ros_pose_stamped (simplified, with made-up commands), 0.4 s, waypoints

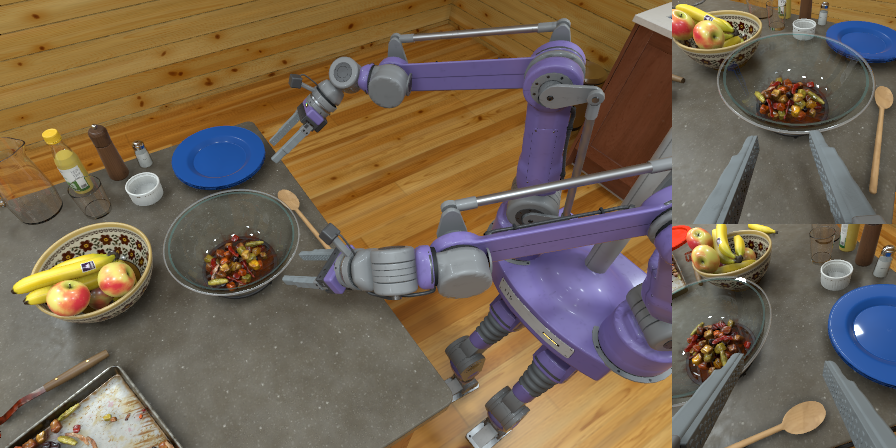R 454 -563 201, 76 -12 -64, -33 -92 -22, 80. L 559 -240 181, 39 -71 -59, -85 -52 7, 50. Camera 731 217 883, -32 -56 -76, -87 50 -1
right_pose: {position: {x: 0.4545, y: -0.5631, z: 0.2006}, orientation: {x: -0.884, y: 0.198, z: -0.423, w: 0.027}}
right_gripper: {position: 0.0798}
left_pose: {position: {x: 0.5594, y: -0.2400, z: 0.1813}, orientation: {x: 0.786, y: -0.420, z: 0.380, w: 0.249}}
left_gripper: {position: 0.0505}

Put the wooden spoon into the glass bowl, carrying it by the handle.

right_pose: {position: {x: 0.4323, y: -0.5706, z: 0.2087}, orientation: {x: -0.884, y: 0.197, z: -0.424, w: 0.027}}
left_pose: {position: {x: 0.4678, y: -0.2535, z: 0.1495}, orientation: {x: 0.719, y: -0.525, z: 0.355, w: 0.286}}
